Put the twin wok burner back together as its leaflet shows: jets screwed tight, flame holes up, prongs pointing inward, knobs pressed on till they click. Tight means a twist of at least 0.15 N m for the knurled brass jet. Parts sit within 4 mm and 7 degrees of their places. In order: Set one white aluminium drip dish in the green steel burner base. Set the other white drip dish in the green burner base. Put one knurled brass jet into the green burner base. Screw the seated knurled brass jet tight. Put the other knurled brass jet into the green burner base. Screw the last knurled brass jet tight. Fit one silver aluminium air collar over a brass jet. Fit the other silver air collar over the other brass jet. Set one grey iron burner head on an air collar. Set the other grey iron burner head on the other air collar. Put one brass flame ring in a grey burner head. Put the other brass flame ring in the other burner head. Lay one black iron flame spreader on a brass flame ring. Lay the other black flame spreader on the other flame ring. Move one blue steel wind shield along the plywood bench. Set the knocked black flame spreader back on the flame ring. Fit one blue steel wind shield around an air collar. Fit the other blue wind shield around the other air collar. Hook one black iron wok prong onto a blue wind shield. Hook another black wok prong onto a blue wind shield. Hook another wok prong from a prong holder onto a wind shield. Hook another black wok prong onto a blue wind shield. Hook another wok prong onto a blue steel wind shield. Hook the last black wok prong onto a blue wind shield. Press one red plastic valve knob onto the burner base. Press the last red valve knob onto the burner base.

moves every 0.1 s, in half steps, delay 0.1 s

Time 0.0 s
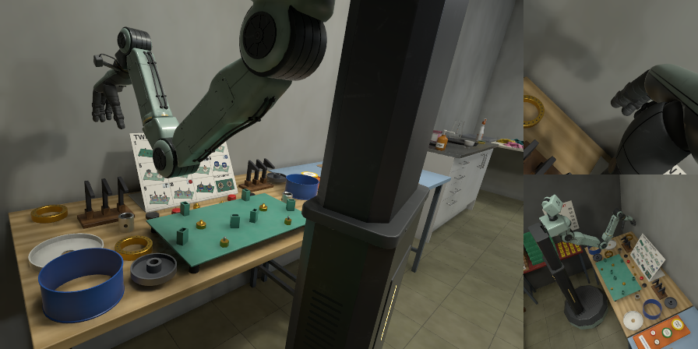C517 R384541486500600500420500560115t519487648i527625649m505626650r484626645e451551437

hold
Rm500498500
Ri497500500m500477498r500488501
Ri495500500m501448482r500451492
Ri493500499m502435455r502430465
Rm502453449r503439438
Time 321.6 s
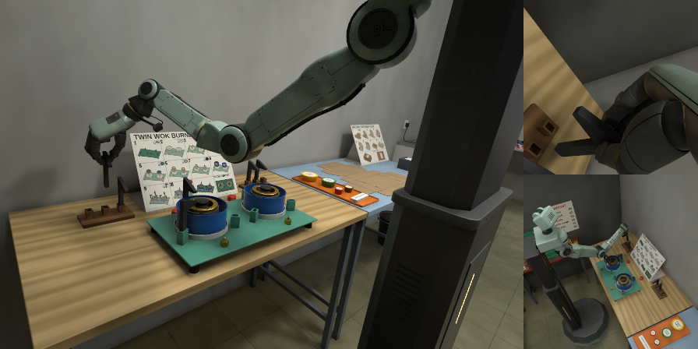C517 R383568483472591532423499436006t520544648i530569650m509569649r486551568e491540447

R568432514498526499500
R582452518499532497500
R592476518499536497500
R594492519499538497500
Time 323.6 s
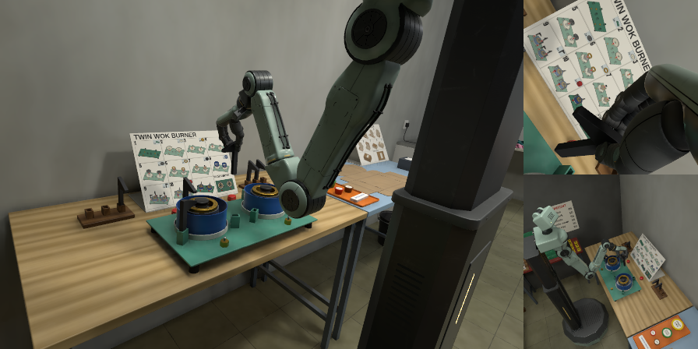C517 R485556504522592531421498562006t520544648i530569650m509569649r486551567e534569433

R597502522500538500500
R597502522499538497500
R597502522499538497500
R597502522501538498500
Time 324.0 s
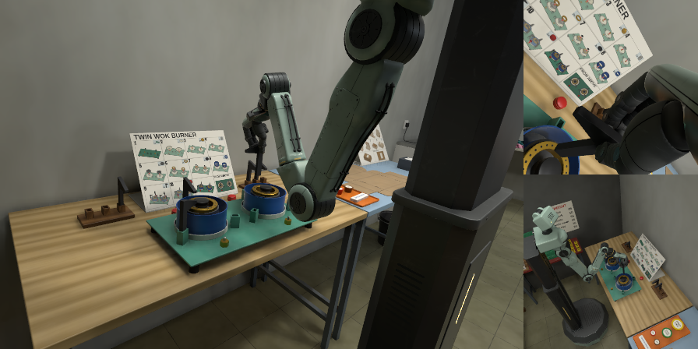C517 R507556509529593523442498581006t520544648i530569650m509569649r486551567e541570432

R597508522501538498500
R597518522499538497500
R591538522499534497500
R581556520501530498500
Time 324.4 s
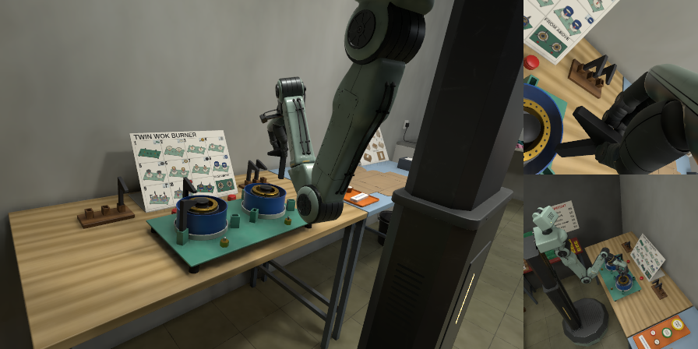C517 R528559513534593514467499594006t520544648i530569650m509569649r486551567e546571431

R555568513501522498500
R528566506501510498500
R511544500501504498500
hold
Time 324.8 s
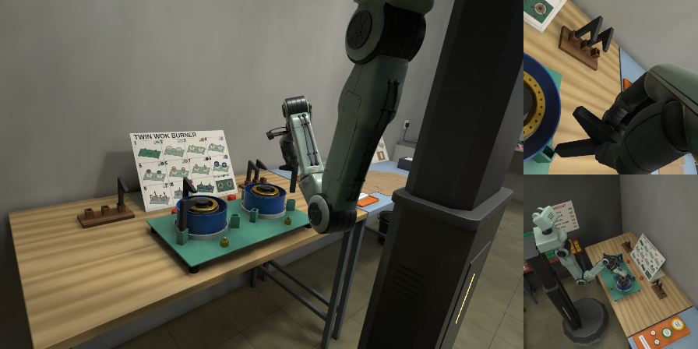C517 R539573515536593508479499598006t520544648i530569650m509569649r486551567e552573422

hold
hold
R500514500501494503500
R502530501500490504500t501528488i499486494
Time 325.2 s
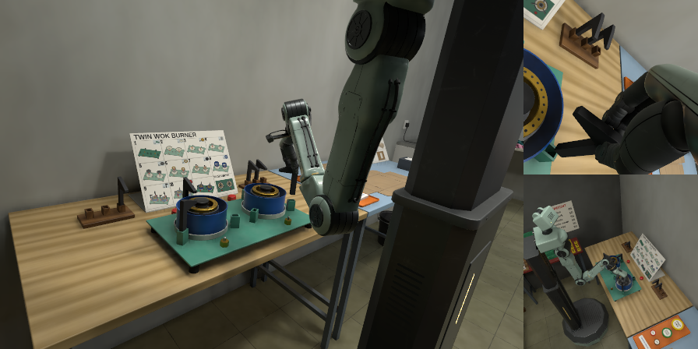C517 R539574515536593509479498598006t520544648i530569650m509569649r486551567e553574420

R503532499
R501526498499498502500
R498514499i497487495
hold
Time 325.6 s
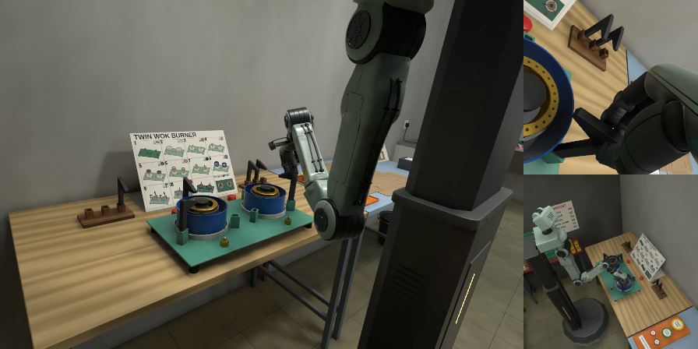C517 R539580516534593511475498597006t519544648i532568649m509569649r486551567e555574415

hold
hold
R503494499
R503478499
R500468500
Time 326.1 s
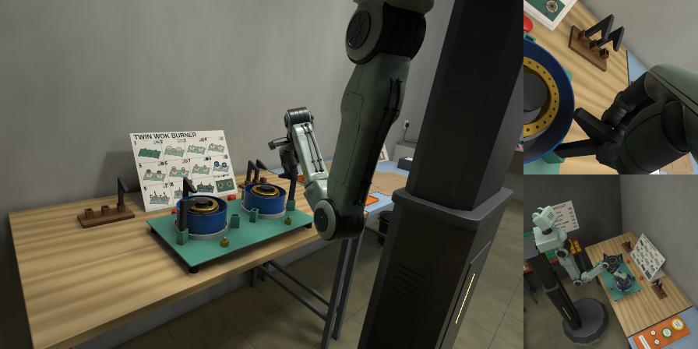C517 R539579515534593510475499597006t519544648i531569649m509569650r486551567e555574415

R498468499
R500478500
R500492500
hold
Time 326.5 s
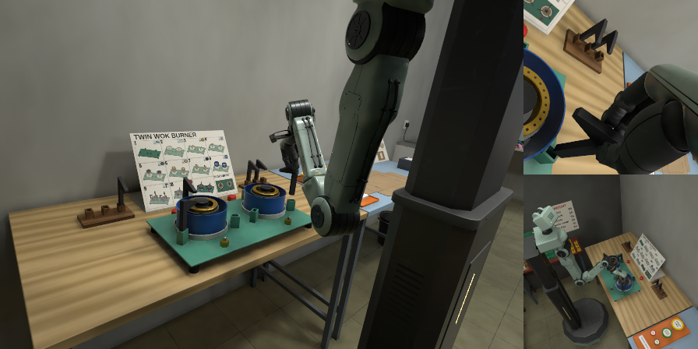C517 R539574515534593510475498597006t519544648i531569649m509569650r486551567e554574419

hold
R498514499501504498500
R498528499503510497500
R499530497
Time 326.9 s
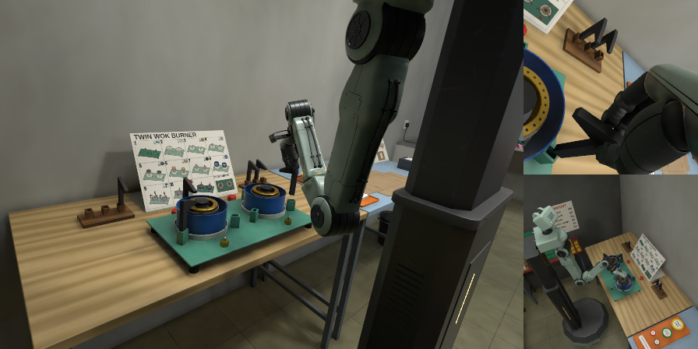C517 R539575516535593510477499597006t519544648i531569649m509569650r486551567e554574418

R498526499500502500500
R500514500
hold
hold
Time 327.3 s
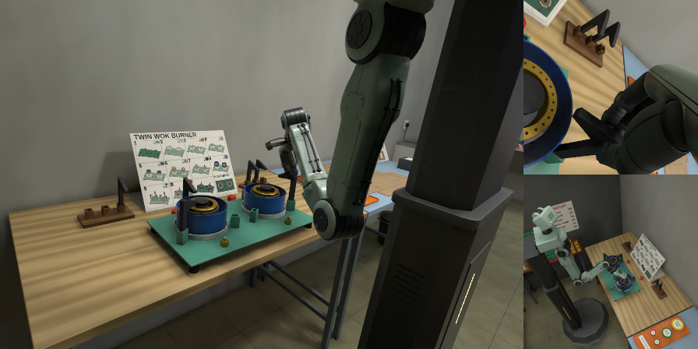C517 R539580515536593510480498598006t519544648i531568649m509569649r486551567e555574415

R501500498t503528488m498485493
R502494494
R502500496
R501508498
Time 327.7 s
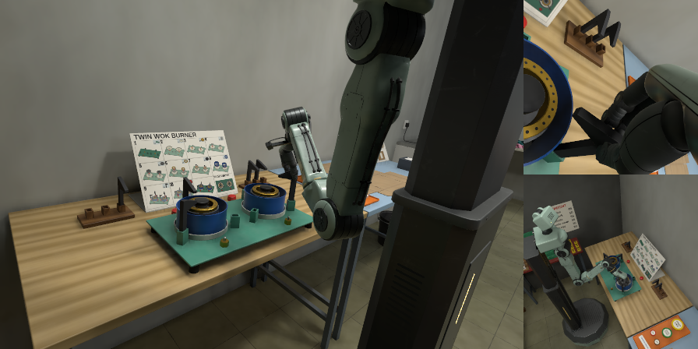C517 R539580515536593509480498598006t519544648i531569650m508569650r486551567e555574415

hold
hold
R500508500
hold
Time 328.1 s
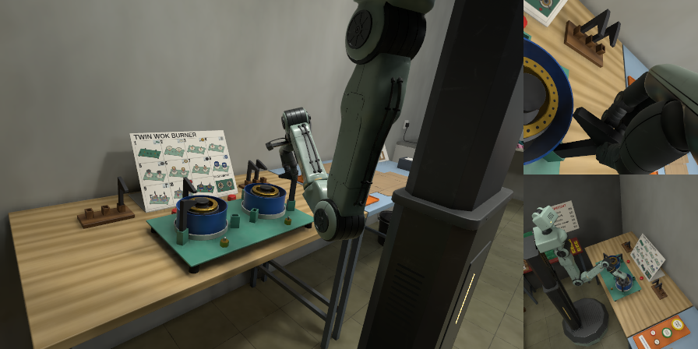C517 R539580515536593510480497598006t519544648i531569650m508569650r486551567e555574415

R500506500
R499498502
R498494506
R499500506
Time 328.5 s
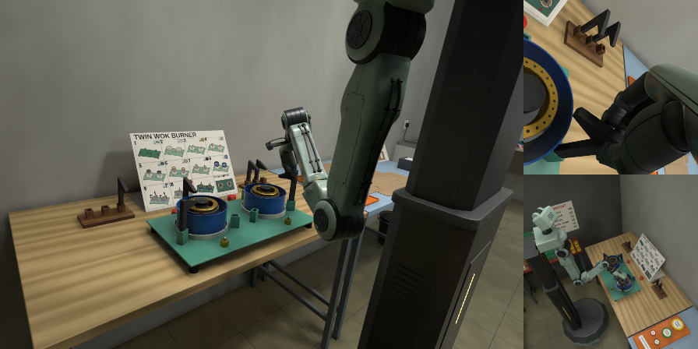C517 R539580515536593509480498598006t519544648i531569650m508569650r486551567e555574415

R501508503
hold
R499508497
hold
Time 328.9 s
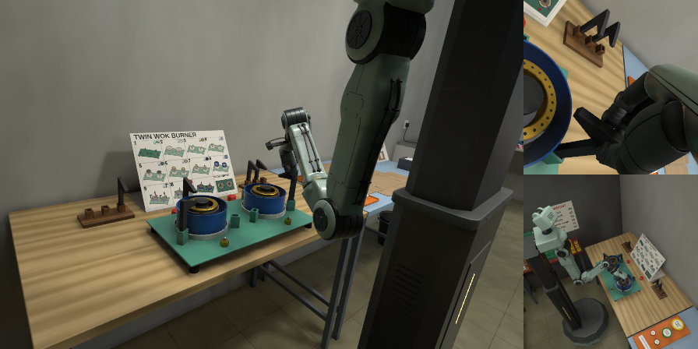C517 R539580516536593510480498598006t519544648i531569650m508569650r486551567e555574416

hold
R499500497
R498494495
R497500497
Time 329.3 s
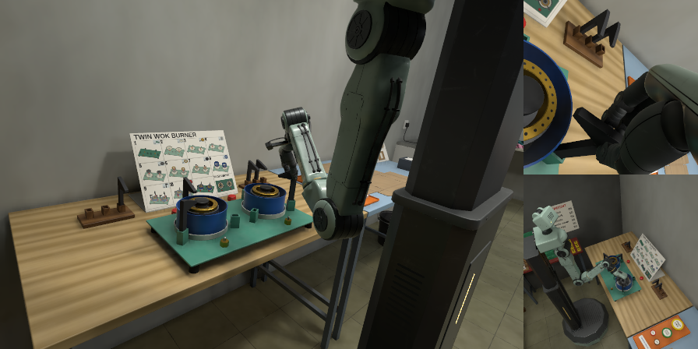C517 R539580516536593509480498598006t519544648i531569650m508569650r486551567e555574416

R498508499
hold
hold
hold
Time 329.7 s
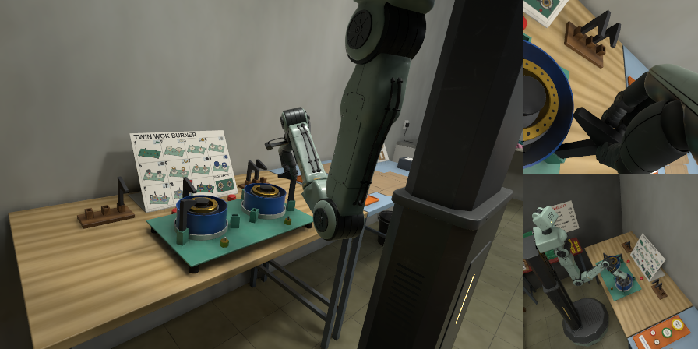C517 R538580515536593510480497598006t519544648i531569650m508569650r486551567e555574415

R504500502
R506494501t504528489
R506500501
R502508501
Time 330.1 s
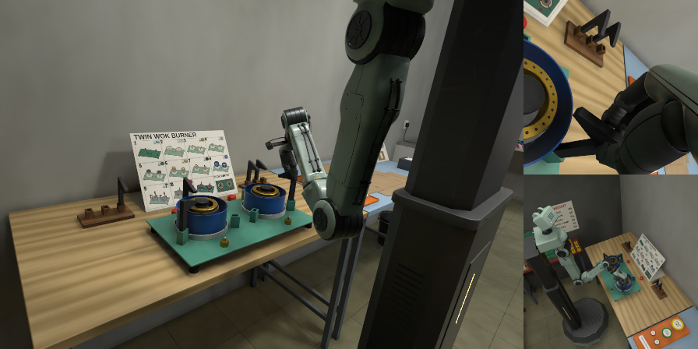C517 R539580515536593509480498598006t519544648i531569650m508569650r486551567e555574416

R501508498
hold
hold
hold
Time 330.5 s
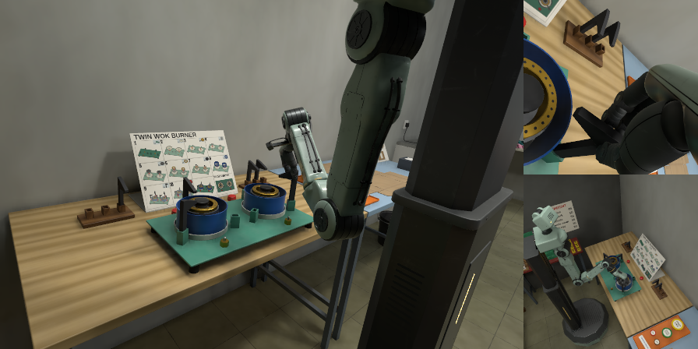C517 R539580515536593510480497598006t519544648i531569650m508569650r486551567e555574415

R499500497
R496494494
R495500496
R496508498
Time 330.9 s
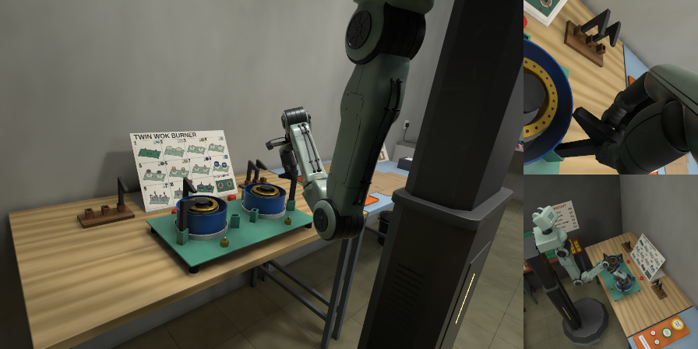C517 R539579515536593509480498598006t520544648i531569650m508569650r486551567e555574415

hold
hold
R500508500
hold
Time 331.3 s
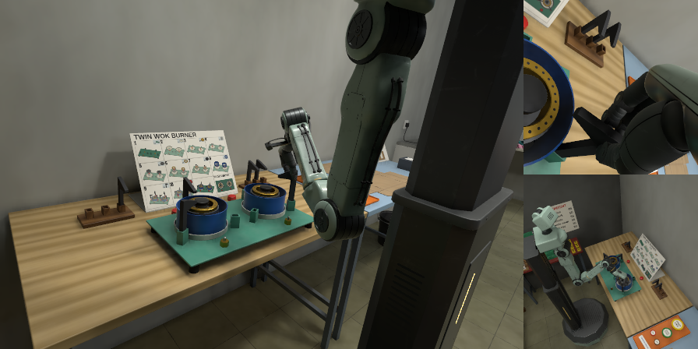C517 R538580515536593510480497598006t519544648i531569650m508569650r486551567e555574415

R500506500
R503500503
R506494507
R506500507
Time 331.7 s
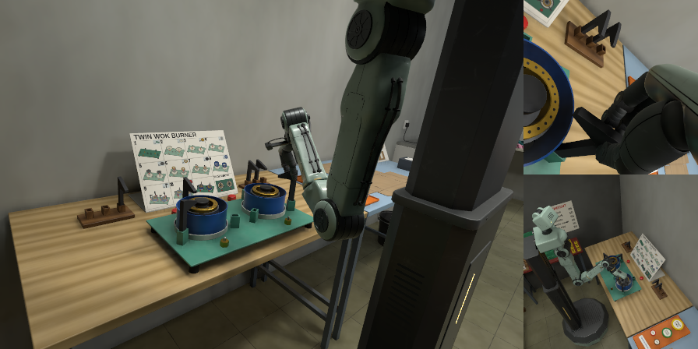C517 R538580515536593510480498598006t519544648i531569650m508569650r486551567e555574415

R502508505
hold
hold
hold
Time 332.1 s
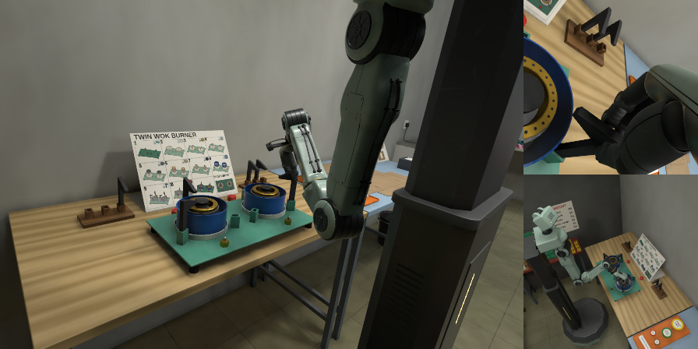C517 R539581516536593509480498598006t520544648i531569650m508569650r486551567e555574415

R500500500
R500502500
R501510498
R501520498
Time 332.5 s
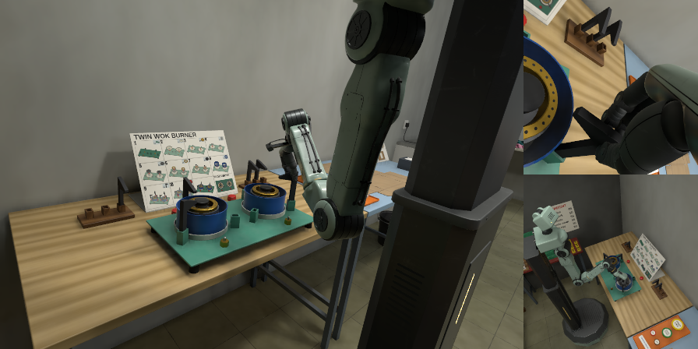C517 R539581516536593509480498598006t520544648i531569650m508569650r486551567e555574415

R500524500
R498522499
R498512499
R500502500
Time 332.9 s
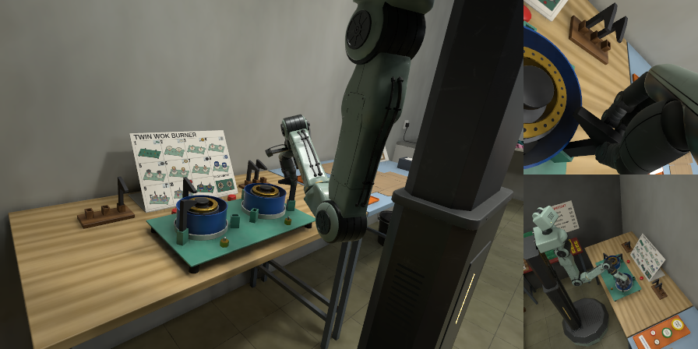C517 R539586516536593509480498598006t520544648i531569650m508569650r486551567e556574412

hold
hold
R500500500t502521492i498490496m499489495
Rt501507498i499496499m500496499
Rt500499500i500501500m500501500
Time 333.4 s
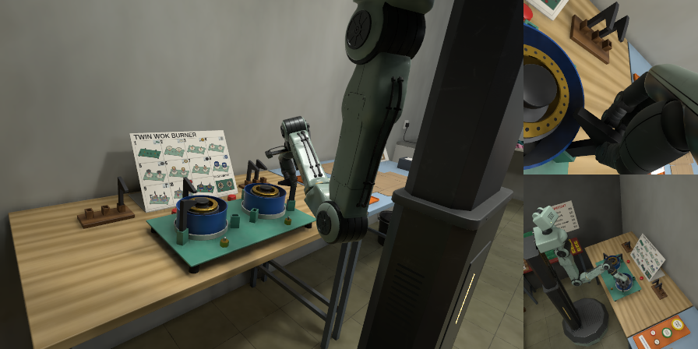C517 R539587516536593509480498598006t520544648i531569650m508569650r486551567e556574412

hold
Ri500501500
Rt500500499i500501500m500501500
Rt500498500i500503500m500503500
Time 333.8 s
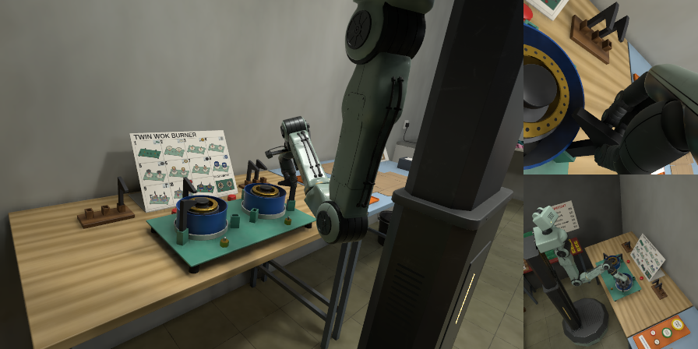C517 R539587516536593509480498598010t520541649i531571650m508571650r486551567e556574412

Rt500496500i500504500m500504500
Ri500502500
Rt500498500r500499502
R500496500r500498505
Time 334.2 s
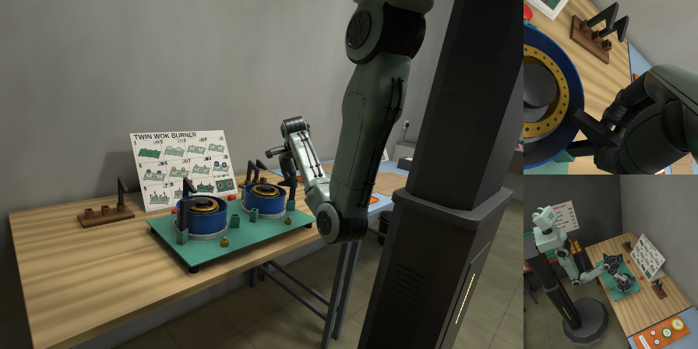C517 R539587516536593509480498598017t520538648i531574650m508574650r486551567e556574412

R500474500i500501500r500497507
R498450504500502500500i500501500r500498508
R494434519499508506500r500499507
R485430539497514512500
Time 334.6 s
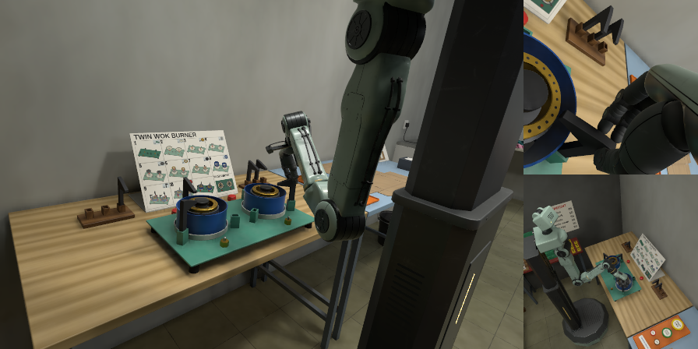C517 R539581516536593509480498598018t520538648i531574650m508575650r487548574e555574415

R480448557497520518500r500500503
R477470568498524521500
R476486570499526522500
R476496570499526522500
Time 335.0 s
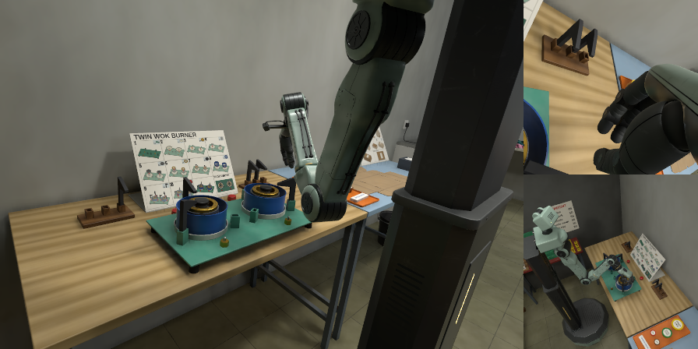C517 R535570528524597503495498600018t520538648i531575650m508575650r487548579e548571435

R477502568501526522500
R476506570505526524500
R474512570506526522500
R475514568508526523500
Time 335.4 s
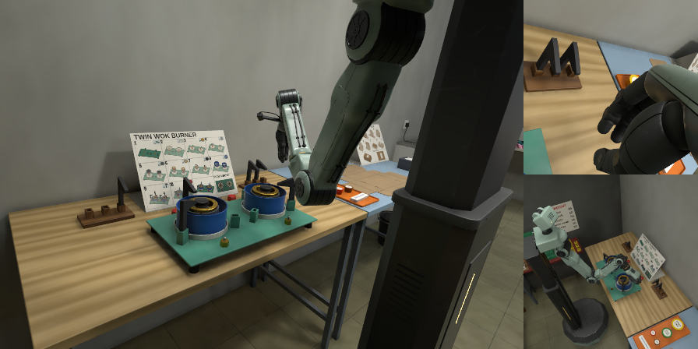C517 R529570543508600500516499599018t520538648i531575650m508575650r487548580e545566448

R476514566508526523500
R476516566510526522500
R473518567511526520500
R473518567511526520500
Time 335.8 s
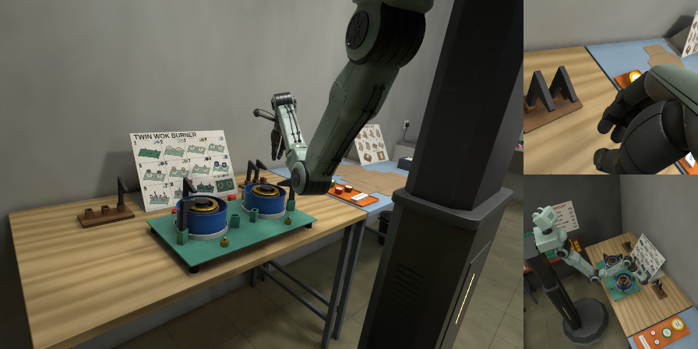C517 R522573558491600505535499593018t520538648i531575650m508575650r487548580e543562456

R474518565513526521500
R475518563515526520500
R474518565515526520500
R472518564515526520500
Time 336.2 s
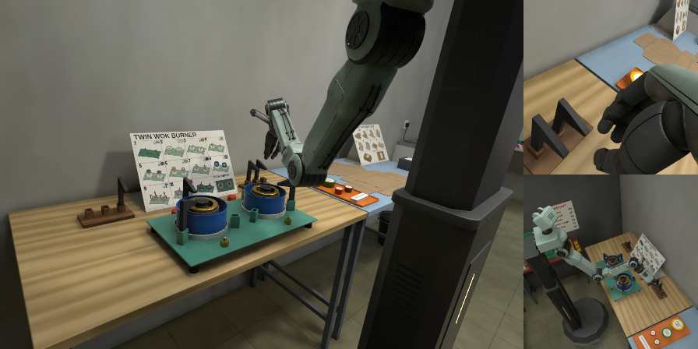C517 R516577574478596516554499584018t520538648i531575650m508575650r487548580e540558462

R472518564516526518500
R473518562517526516500
R477516553516522513500
R481512540513516510500
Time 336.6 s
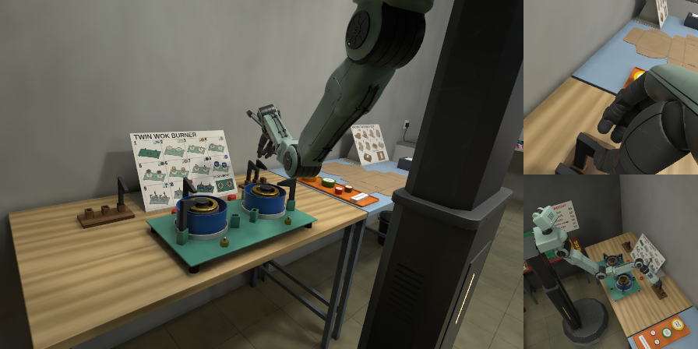C517 R510581589470590531570499572018t520538648i531575650m508575650r487548580e536553468

R489508521508510506500
hold
hold
hold
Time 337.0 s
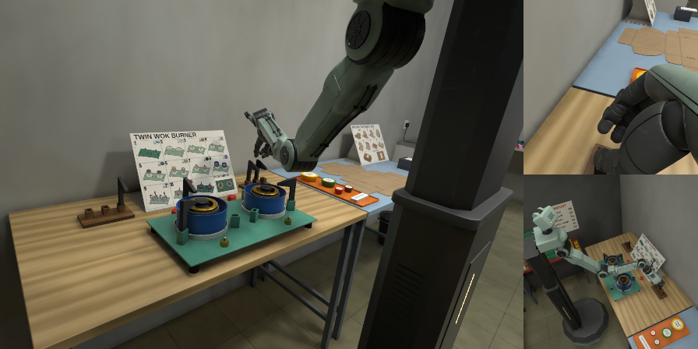C517 R507582595468587538575499566018t520538648i531575650m508575650r487548580e534551471

R500526500
R500550500501500498500
R501556498
R501548498
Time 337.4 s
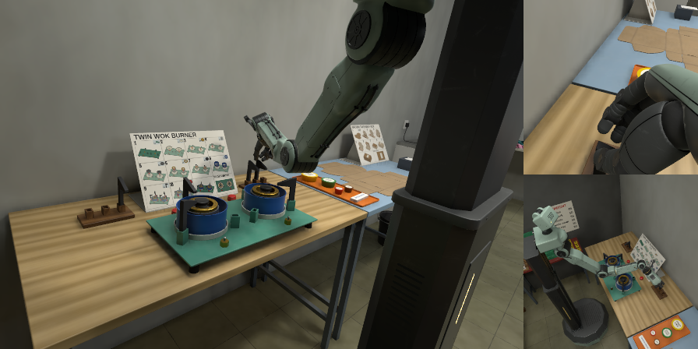C517 R507588595469587539575498566018t520538648i531575650m508575650r487548580e534551470

R501530498
hold
hold
Ri500498500m500498500
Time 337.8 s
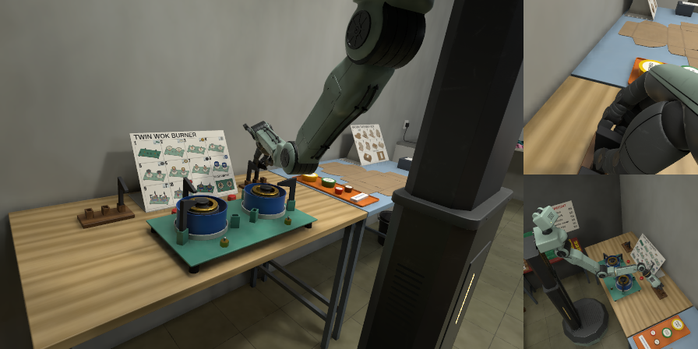C517 R507594595469587539575498566018t520538648i531575650m508575650r487548580e535552469

Rt500504501i500495500m500494500
hold
Rt500504500i500495500m500494500
Rt500506500i500495500m500494500
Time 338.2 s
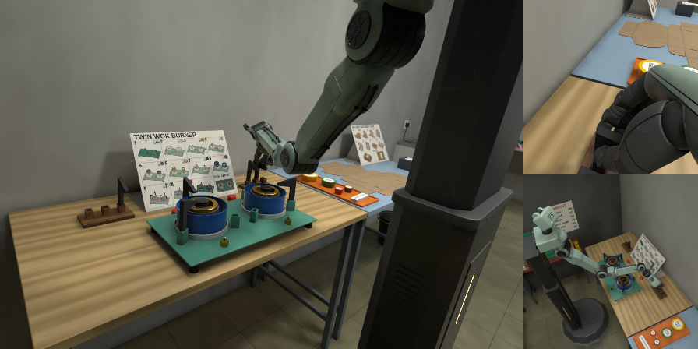C517 R507594595469587539575498566011t520541649i531570650m508570650r487548580e535552469

Rt500501499i500494500m500499499
Rt500508498i499497499m500497498
Rt502521493i498493497m500492495r500501497
Rt503532487i497488494m499486493r500500496
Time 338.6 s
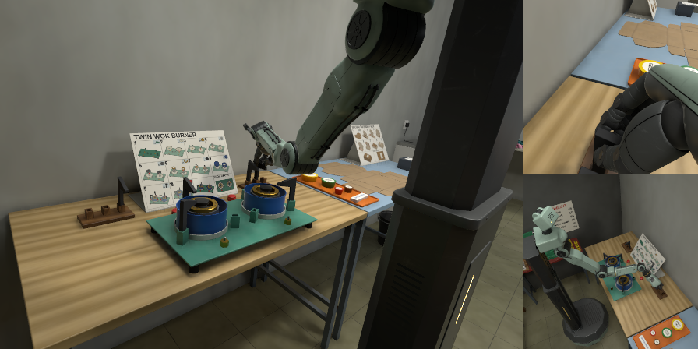C517 R507594595469587539575498566008t519541649i531568651m508568650r487548580e535552469

Rt504532486i497486493m499485492
Rt504532486i497484493m498484492r500500497
Rt504531487r500500497
R500496500r500500497
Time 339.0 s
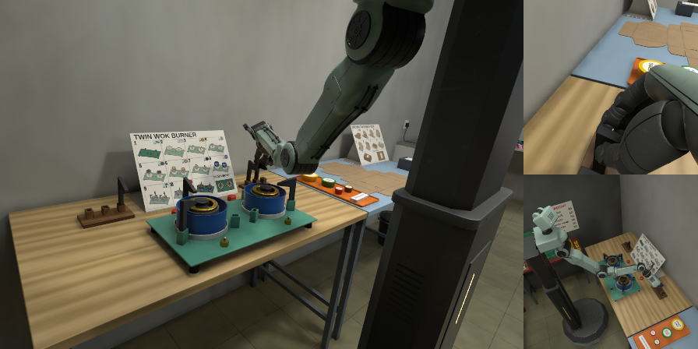C517 R507595595469587539575497566006t519543648i530568650m508568650r486548575e535552469

R500486500r500501497
R500472500r500501497
R500462500
R501462498r500501497
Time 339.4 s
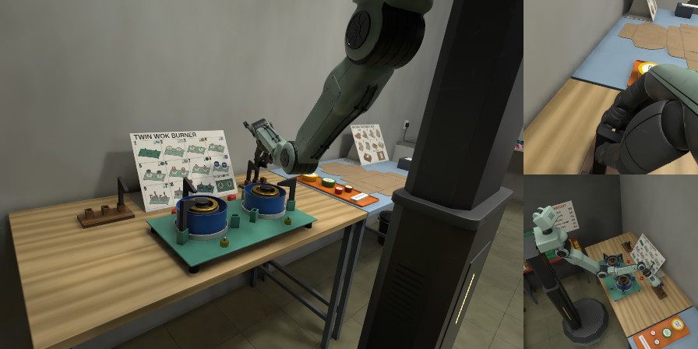C517 R507591595469587539575497566006t519543649i530568650m507568650r486549571e535552469

R501458498
R500452500
R500434496r500501498
R498416488
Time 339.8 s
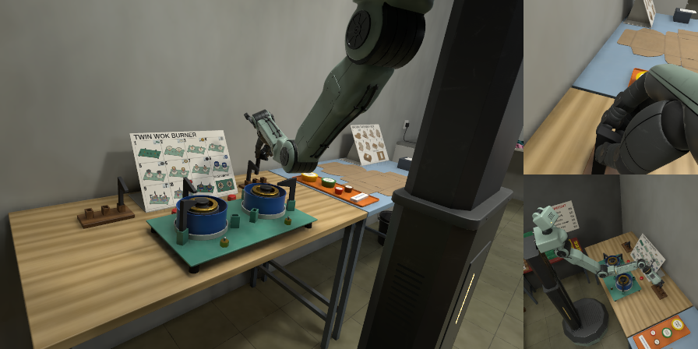C517 R507581595469587539575498566006t519543649i530568650m507568650r486550569e534551470

R494410473
R492414457
R489434434498500499500
R486460416
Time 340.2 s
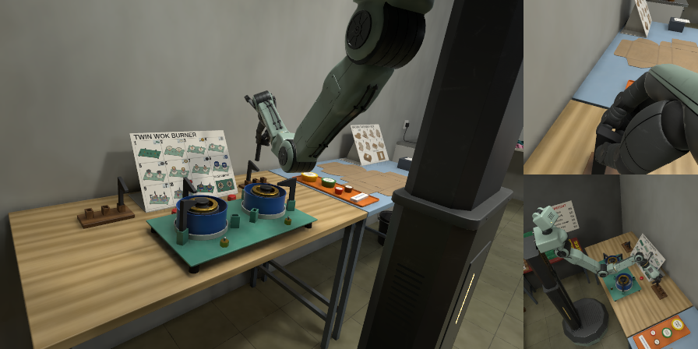C517 R506562588469586539576497565006t519543649i530568650m507568650r486551567e533551470

R486488407
R484508401498498499500
R484520401496498498500
R485524404
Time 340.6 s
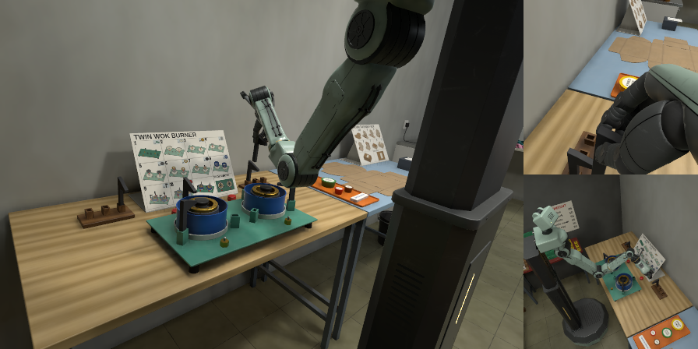C517 R503561567469587539575497566006t519543649i530568650m507568650r486551567e533558458

R485526404
R486526402496500498500
R486526402
R484524406
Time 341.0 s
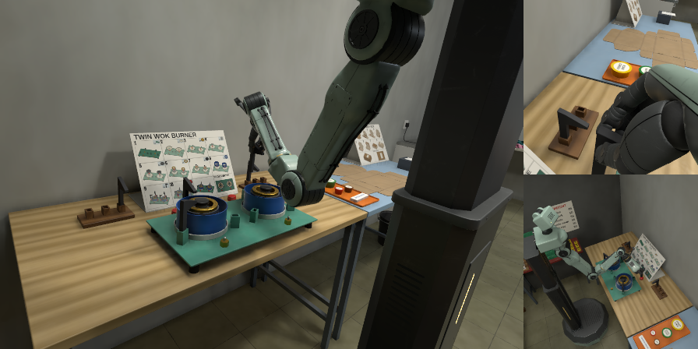C517 R500566546470588538575497566006t519543649i530568650m507568650r486551567e536566443

R487522418498498499500
R491518435
R495510465
R498504488498500499500
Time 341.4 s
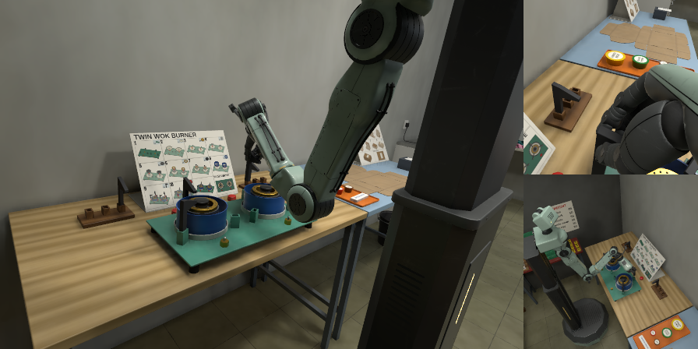C517 R497571530470588537575497566006t519543649i530568650m507568650r486551567e540571431

hold
hold
R500512500498500499500
R499528502496500498500
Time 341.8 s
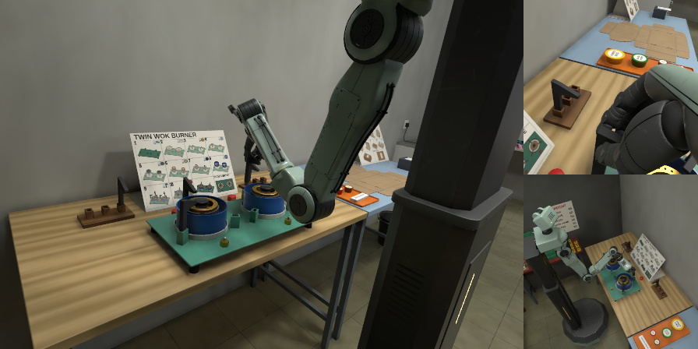C517 R497571529470588537575498566006t519543649i530568650m507568650r486551567e540571430

R499534502496500498500
R501530503496500498500
R502526501
R500518500
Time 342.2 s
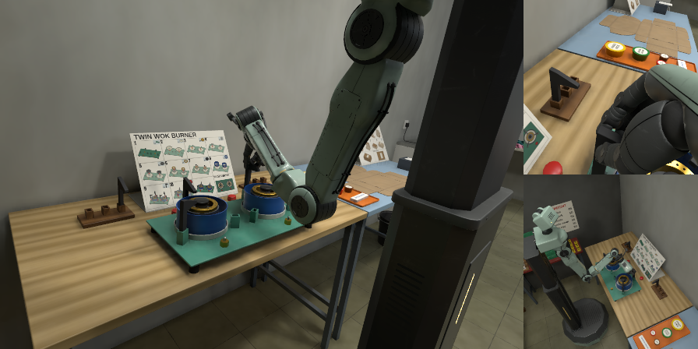C517 R497579530472590534575499566006t519543649i530568650m507568650r486551567e541571429

R501510498
hold
hold
hold
R500510500
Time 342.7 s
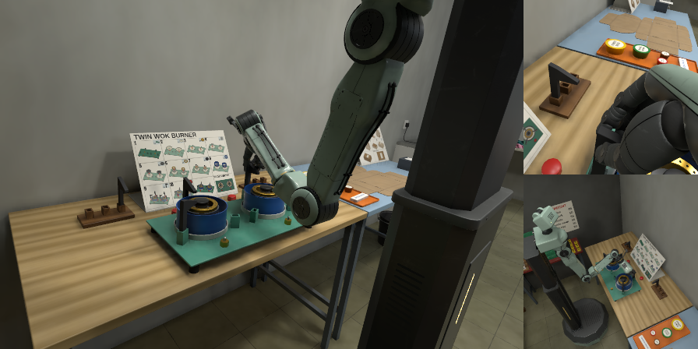C517 R497581530472590534575498566006t519543649i530568650m507568650r486551567e542572428

R500522500
R501526498
R501522498
R501512498
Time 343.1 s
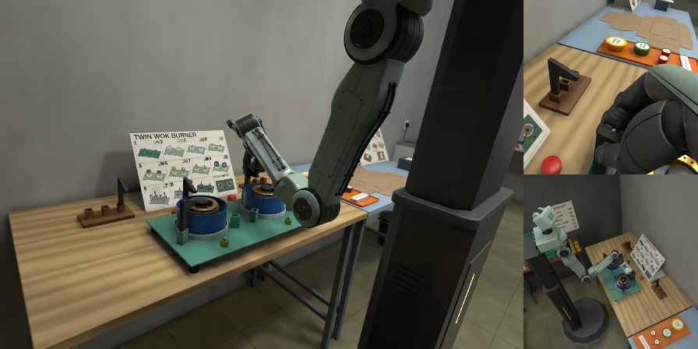C517 R497585530472590534575498566006t519543649i530568650m507568650r486551567e543572426

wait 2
R500500500t502524491i498487495m500488495
Rt501508498i499496499m500496499
Rt500499500i500501500m500501500
hold
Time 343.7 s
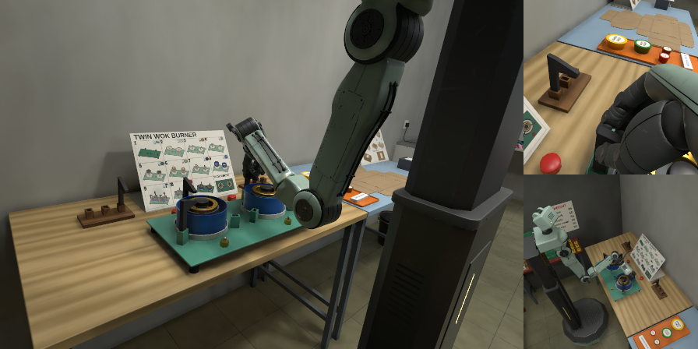C517 R497587530472589534575498566007t519543649i530568650m507568650r486551567e544572426

Ri500501500
Rt500500499i500501500m500501500
Rt500498500i500503500m500503500
Rt501496500i500506500m500505500r500499504
Ri500504500m501504500r500498507
